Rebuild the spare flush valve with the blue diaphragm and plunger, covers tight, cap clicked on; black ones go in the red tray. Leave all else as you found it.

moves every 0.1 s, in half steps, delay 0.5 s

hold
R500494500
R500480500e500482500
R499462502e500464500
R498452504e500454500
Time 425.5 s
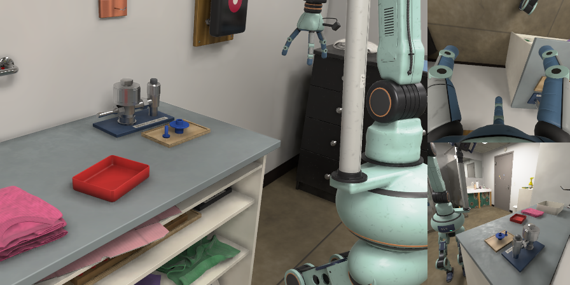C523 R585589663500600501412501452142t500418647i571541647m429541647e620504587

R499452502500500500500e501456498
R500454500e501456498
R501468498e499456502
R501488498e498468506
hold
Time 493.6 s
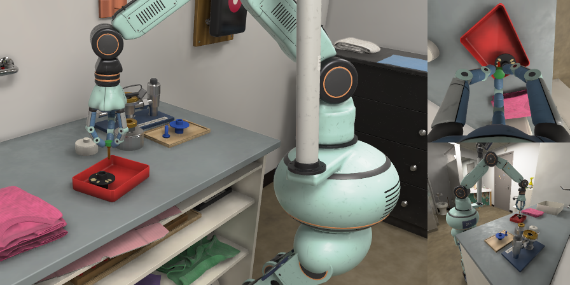C523 R442622533500600500504500400016t500485646i514508646m485508646e514513551

R540496598
R540496598
R541496596
R541496596
R540496598
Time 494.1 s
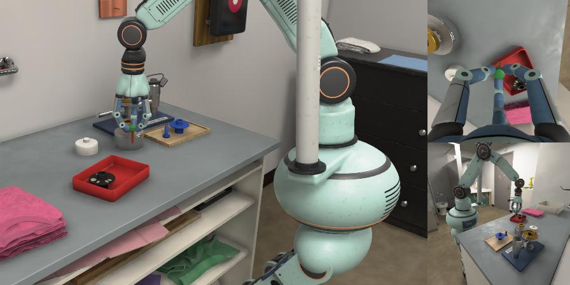C523 R452621557500600500504500400016t500485646i514508646m485508646e521507561

R540496598
R541496596
R541496596
R541496596
R539496596
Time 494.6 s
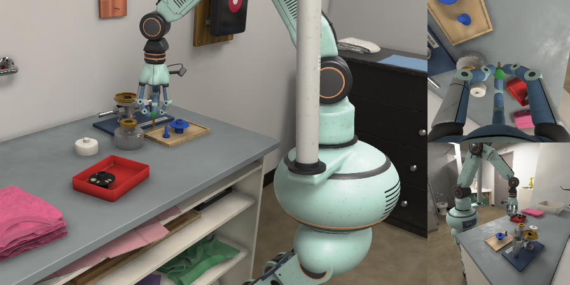C523 R465620587500600500504500400016t500485646i514508646m485508646e530502573

R533498583500500500500
R526504564
R514518534
R506528513
R501520503
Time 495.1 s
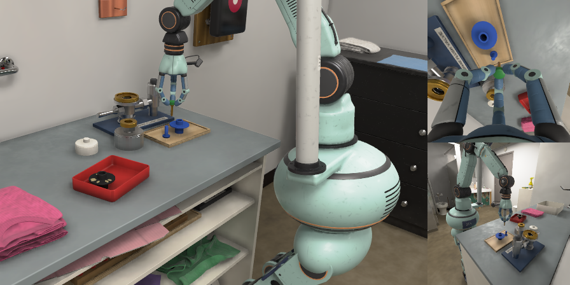C523 R476619613500600500504500400016t500485646i514508646m485508646e535501582

Ri489493494
hold
hold
hold
R498514499
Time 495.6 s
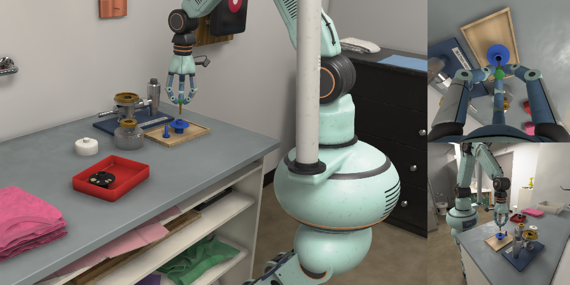C523 R480623622500600500504500400016t500485646i514508646m485508646e535503587

R497528501
R497538501
R498540499
R501540498
R500538500
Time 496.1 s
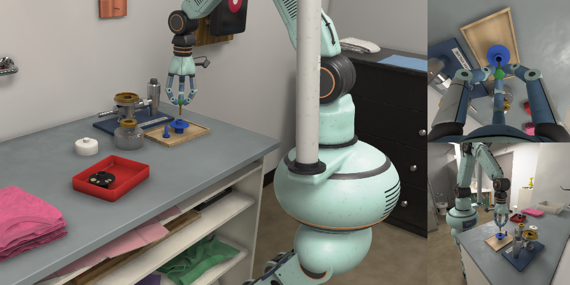C523 R479624622500600500504500400016t500485646i515508646m486508646e534504587

R500532500t500509496m510493495
R500522500t500507497i492495496m508495496
R500510500t500502499i497498499m503498499
Rt500499500i501501500m499501500
Rt500497500i503502500m497502500
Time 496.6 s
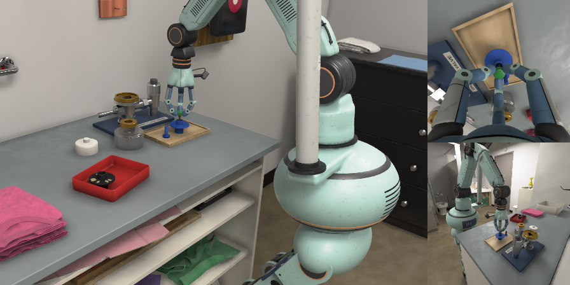C523 R479634622500600500504500400016t500485646i515508646m486508646e529508590

Rt500495500i504502500m496502500
Rt500491500i507504500m493504500
Rt500493500i505503500m496503500
Ri503502500
hold
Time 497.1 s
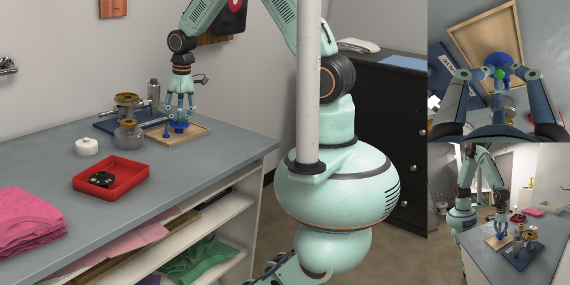C523 R479637622500600500504500400019t500483647i516509647m484509647e528510591

hold
R500510500
R500518500t500506500i495497500m505497500
R500516500t500512500i489494500m510494500
Rt500512500i489494500m510494500
Rt500502499i496498498m504497498
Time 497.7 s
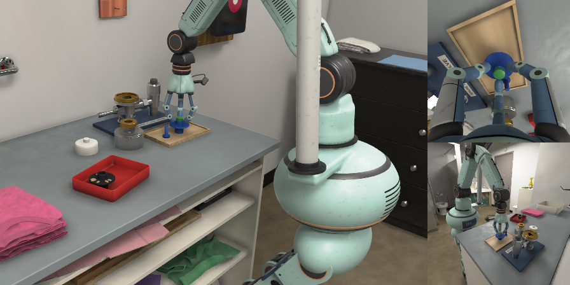C523 R479637622500600500504500400034t500475646i522512647m479513647e527510591

Rt500504496i492496494m508495494
Rt500510494i486492491m515492491
Rt500512494i485492491m515492491
Rt500511495i486492492
Rm514492492
